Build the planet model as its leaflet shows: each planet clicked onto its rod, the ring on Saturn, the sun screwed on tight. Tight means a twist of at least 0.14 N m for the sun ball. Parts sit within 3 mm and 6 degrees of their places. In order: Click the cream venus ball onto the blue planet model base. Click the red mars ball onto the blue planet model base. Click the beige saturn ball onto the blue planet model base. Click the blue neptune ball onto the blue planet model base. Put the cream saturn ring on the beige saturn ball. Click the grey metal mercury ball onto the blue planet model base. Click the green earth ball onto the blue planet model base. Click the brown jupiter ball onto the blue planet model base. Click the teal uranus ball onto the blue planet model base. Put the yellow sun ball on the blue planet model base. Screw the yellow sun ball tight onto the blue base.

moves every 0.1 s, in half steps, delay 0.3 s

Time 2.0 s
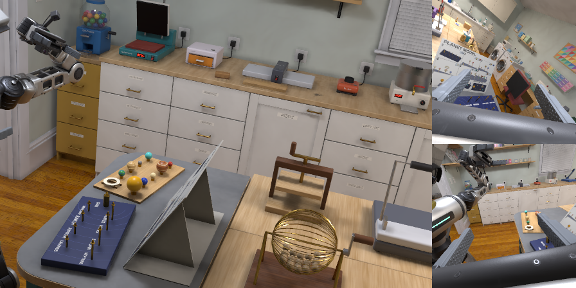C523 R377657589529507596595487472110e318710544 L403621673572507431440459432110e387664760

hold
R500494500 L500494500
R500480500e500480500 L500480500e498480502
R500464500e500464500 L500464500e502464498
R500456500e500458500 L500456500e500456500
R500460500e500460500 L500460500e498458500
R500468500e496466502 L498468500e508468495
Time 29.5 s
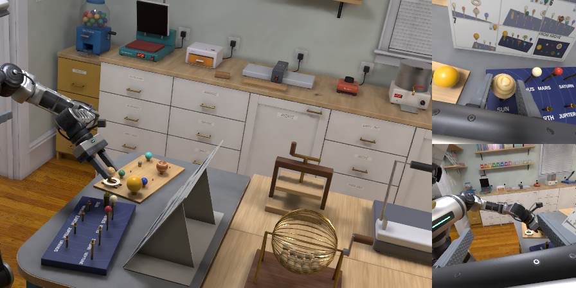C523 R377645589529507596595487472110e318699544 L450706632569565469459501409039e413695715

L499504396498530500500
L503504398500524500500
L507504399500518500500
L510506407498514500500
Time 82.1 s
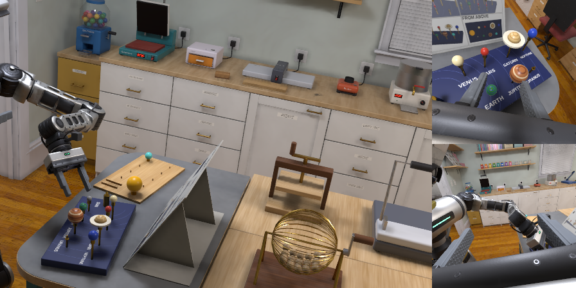C523 R377645588529507596595487472110e318699544 L433707608554564445429499429056e419686707

L528500608500468502500
L528500610500470502500
L528502608502470502497
L528502606502472500500
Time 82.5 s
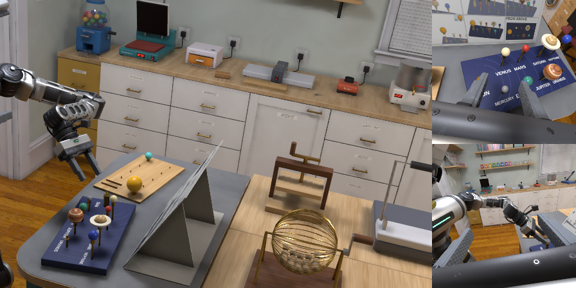C523 R377645588529507596595487472110e318699544 L438705631564565459446499416053e415681724

L528500608500472500500
L528500608500472502500
L528500608502472502500
L526502608502472502500
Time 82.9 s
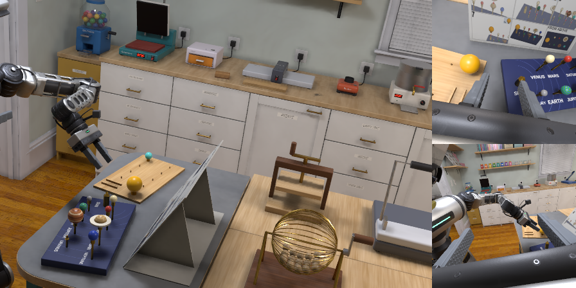C523 R377645588529507596595487472110e318699544 L444705655571566474466499406050e407674742

L526502608500472502496
L528504606500470502500
L528508606502470500500
L529514606502470500500e458468523
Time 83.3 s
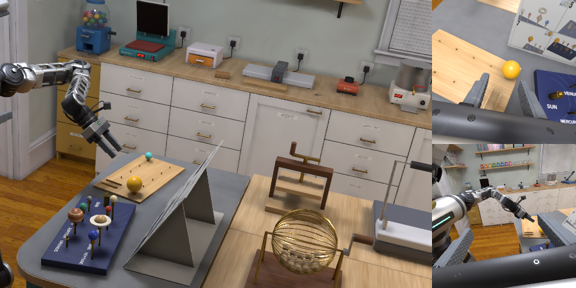C523 R377645588529507596595487472110e318699544 L450705683574567492489499401048e391658758

L531518606500470502500
L535524600500474502500
L535534596502480502500
L536540590500486500500
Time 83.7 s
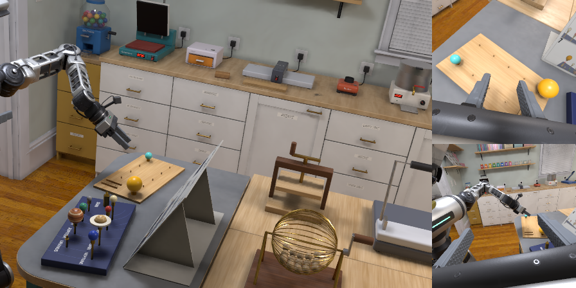C523 R377645588529507596595487472110e318699544 L456707703574567507510500400046e384651762

L536544580500488500500
L528538562500490500500
L521530541500492500500
L511516519
